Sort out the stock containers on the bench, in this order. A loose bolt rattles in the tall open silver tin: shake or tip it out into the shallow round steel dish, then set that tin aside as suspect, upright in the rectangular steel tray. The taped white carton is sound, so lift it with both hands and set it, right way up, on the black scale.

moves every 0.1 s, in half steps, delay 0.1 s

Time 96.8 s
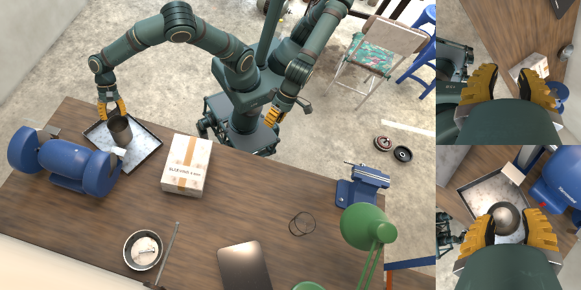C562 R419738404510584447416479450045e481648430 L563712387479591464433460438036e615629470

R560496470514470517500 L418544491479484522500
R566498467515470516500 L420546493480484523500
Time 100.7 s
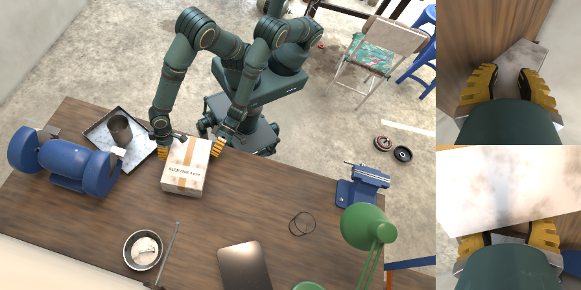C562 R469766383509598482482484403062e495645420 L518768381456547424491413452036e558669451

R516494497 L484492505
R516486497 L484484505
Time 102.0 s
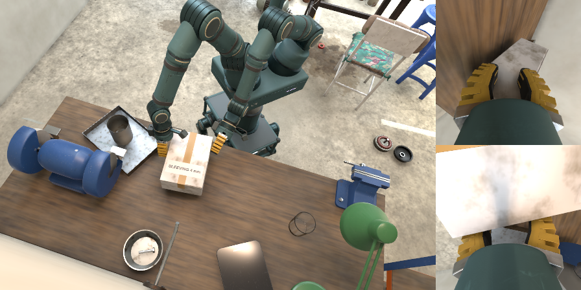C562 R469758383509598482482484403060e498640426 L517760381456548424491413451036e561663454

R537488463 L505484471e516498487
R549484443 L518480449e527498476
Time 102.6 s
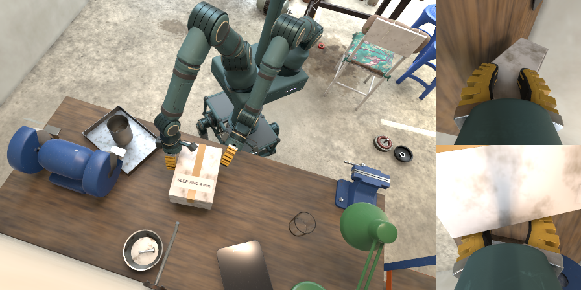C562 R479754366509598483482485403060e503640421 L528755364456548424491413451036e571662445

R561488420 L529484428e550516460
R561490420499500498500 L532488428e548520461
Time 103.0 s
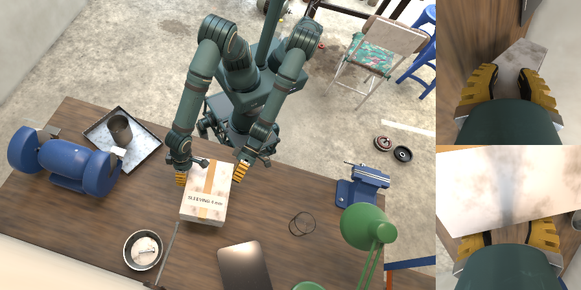C562 R490751350509598483482485403060e510643413 L538753348456548424491413451036e583666436

R562494417499498498500 L531492429498500501500
R559496417499494498500 L527494435498494501500
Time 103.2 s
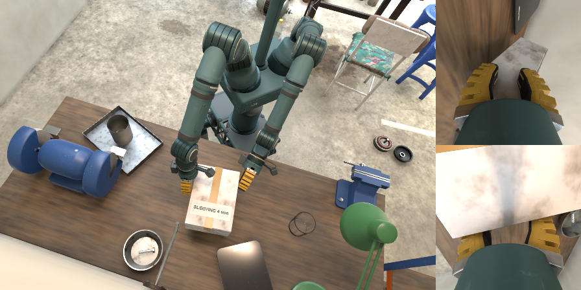C562 R495751341509598483482485403061e513645408 L543752340456548424491413451036e589668432

R556498414497488497500 L525494439497490503500
R552500415497486497500 L521496443497488503500
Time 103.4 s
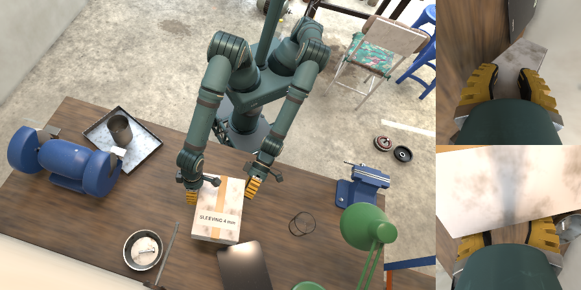C562 R499750332509598483486485402061e516648404 L548752332459548422493413450036e593672429

R551502413497484497500 L519498444498486501500
R551504416499484498500 L519500447498486501500
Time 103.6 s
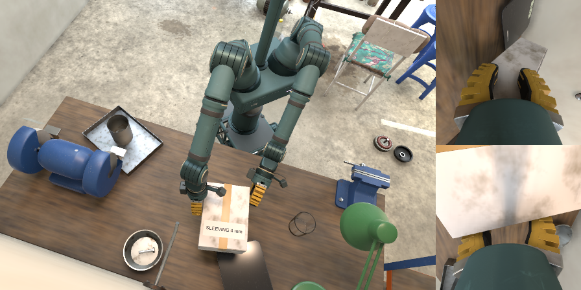C562 R503750323511598484491485402061e519653399 L552752326463548420495413450036e594675427

R551504413500482497500 L519502447498484501500
R551508416499482496500e524568450 L517506448498482501500
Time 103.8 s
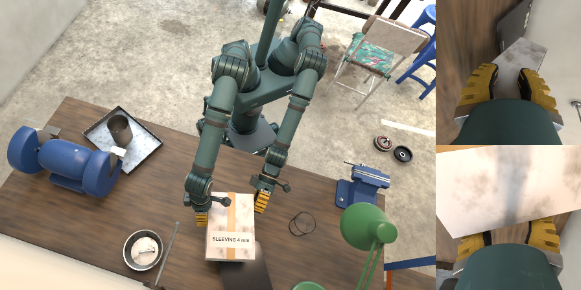C562 R507751314511598485498485401061e521659393 L555753320468548418499413450036e594679425

R548512416497482497500 L514508448498482501500
R547518418497480497500 L514512450497482500500
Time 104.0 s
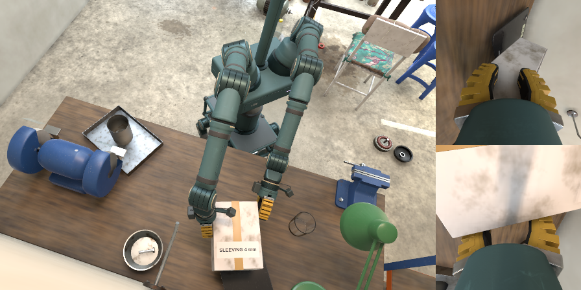C562 R511752305513598486505485401061e523666388 L559754314474548416503414450036e591684424

R547524421497480497500 L511518453497482500500
R541534436497488497500 L509528457
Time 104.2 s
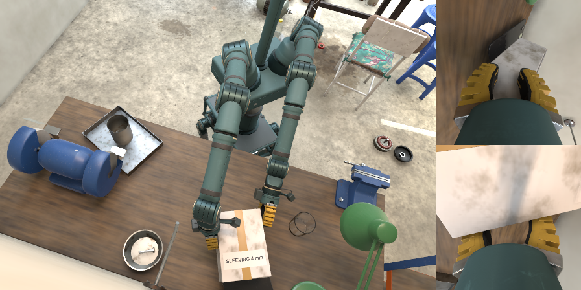C562 R515754296514598487512485402061e524676382 L562756309481548414506414450036e588690423

R535540454 L508534463496496501500
R530532473498498497500 L502528478
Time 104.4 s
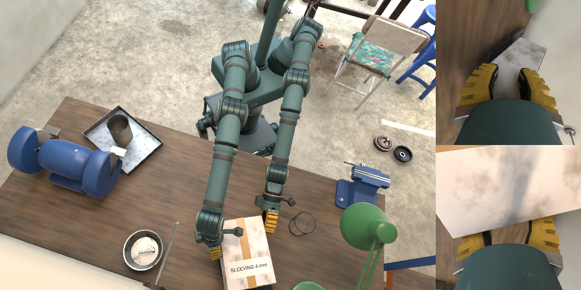C562 R517758290515598487515485402061e525688378 L564760304484548414507414450036e587698421

R520520489 L492516491
R514508499500500497500 L489504499498502501500
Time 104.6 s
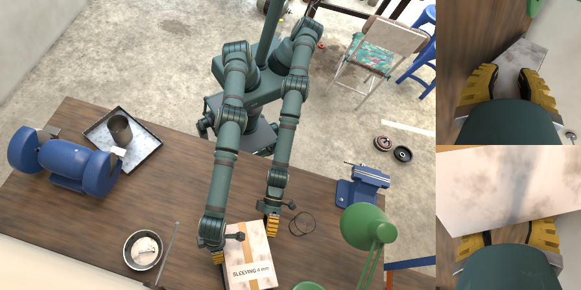C562 R519761287515598486516484403061e525696376 L565763302484547413508413451036e588705420

L489500499
R516504500
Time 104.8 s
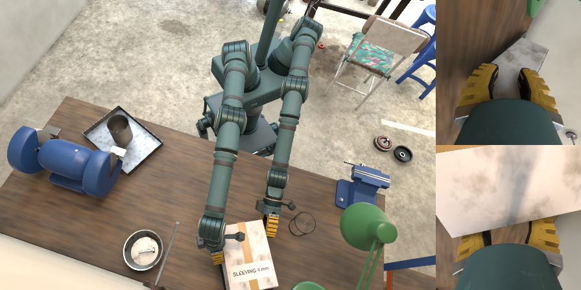C562 R519762287515598486516484403061e525697376 L565763302484547413508413452036e588706420

hold
R511502501500500497509 L490498500500500500509
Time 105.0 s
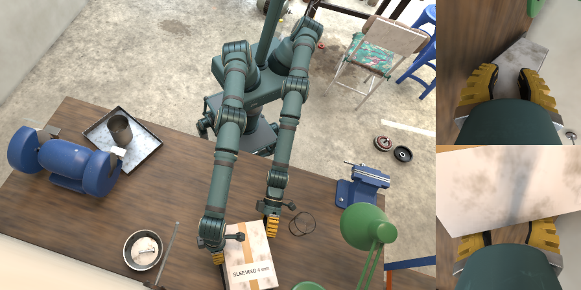C562 R519762287515598486516484403061e525697376 L565763302484547413508413452036e589706420

R497500503 L502496506
R482494507 L514492514
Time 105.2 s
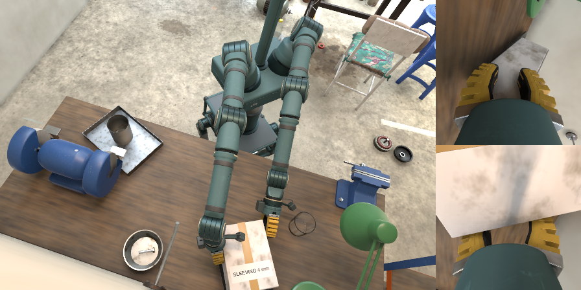C562 R519762287515598486517484403061e525697376 L565763302484547413508413452036e588706420

R467474526 L519476531
R462456548 L516460549e499404518
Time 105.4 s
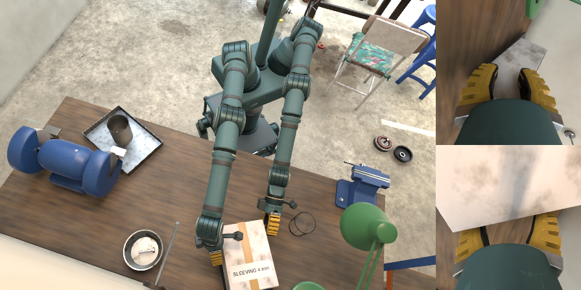C562 R516761288516598486516484403071e524697376 L567762304484547413508413452039e589703420

R466442566 L508446561e491396530
R467436577 L504442569e487396538
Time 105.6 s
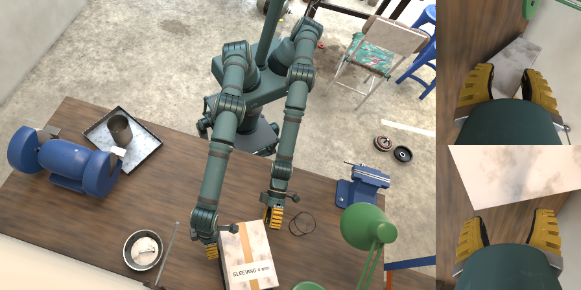C562 R512755295516598486516483403071e522686379 L568757310484547413508413452047e589692422

R470432581 L499438570e485400545
R471434582503500500500 L496440572e486408550
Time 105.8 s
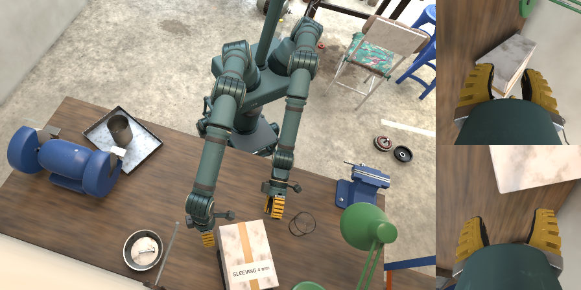C562 R509748303516598485516483403071e520672385 L569751318484546413508413452047e588681426

R473438578 L497442569e489418550
R478448569 L498452561e491434546
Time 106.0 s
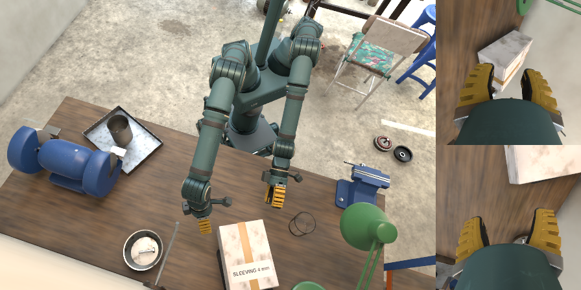C562 R506741312516598486516483403071e519661392 L568744326484547413508413452047e586671432

R485466548 L500468541e493456533
R492486519 L501486517e497480515
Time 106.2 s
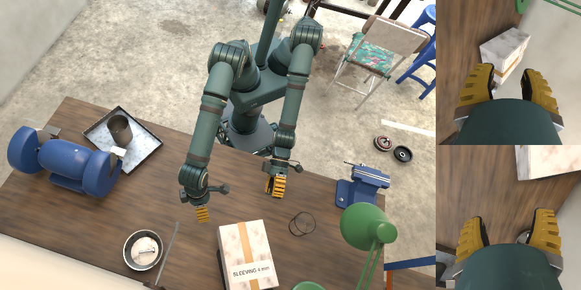C562 R504735319516598486516483403071e517654398 L568739332484547413508413452047e585663437

R498500501 Le500496503
hold
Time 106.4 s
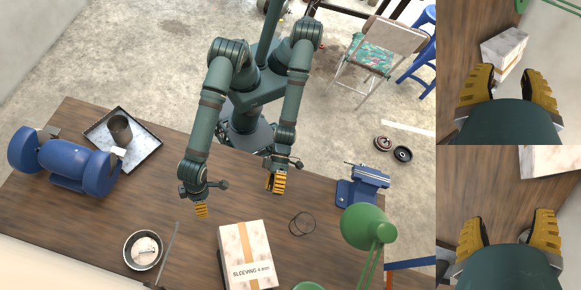C562 R503734320516598486516484403071e517651401 L568738333484547413508413452047e585660439

hold
R498498501
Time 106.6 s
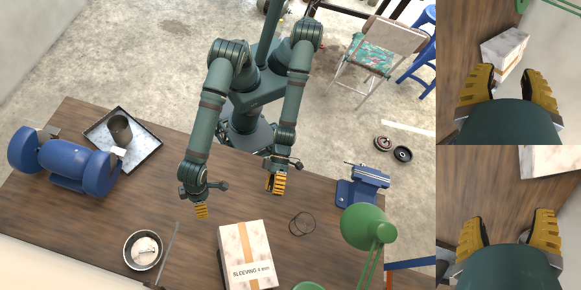C562 R503735320516598487516484403071e517651401 L568738333484547413508413452047e585660439

hold
hold
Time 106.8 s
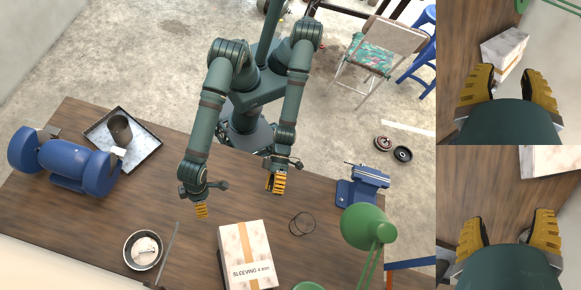C562 R503735320516598487516484403071e517651400 L568738333484547413508413452047e585660439

hold
hold
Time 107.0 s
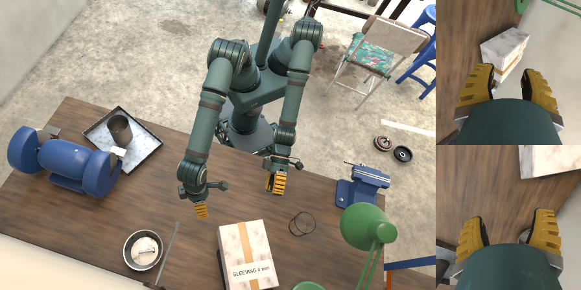C562 R503735320516598487516484403071e517651400 L568738333484547413508413452047e585660439

hold
hold
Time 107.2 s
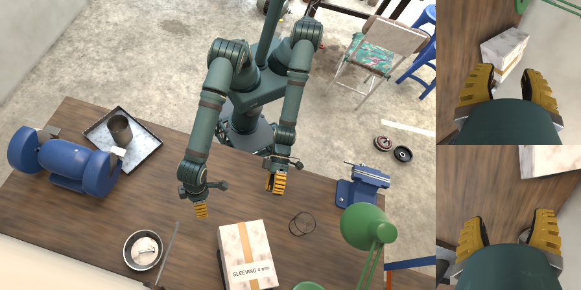C562 R503735320516598487516484403071e517651400 L568738333484547413508413452047e585660439

hold
hold
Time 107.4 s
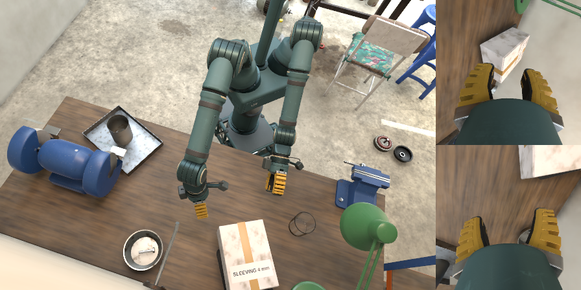C562 R503735320516598487516484403071e517651400 L568738333484547413508413452047e585660439

hold
hold
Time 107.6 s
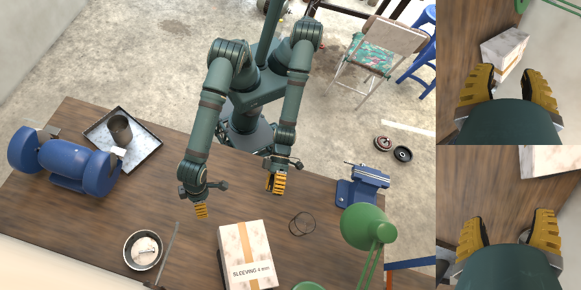C562 R503735320516598487516484403071e517651400 L568738333484547413508413452047e585660439

hold
hold
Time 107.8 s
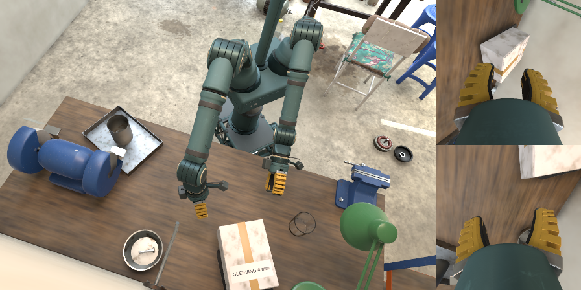C562 R503735320516598487516484403071e517651400 L568738333484547413508413452047e585660439

done
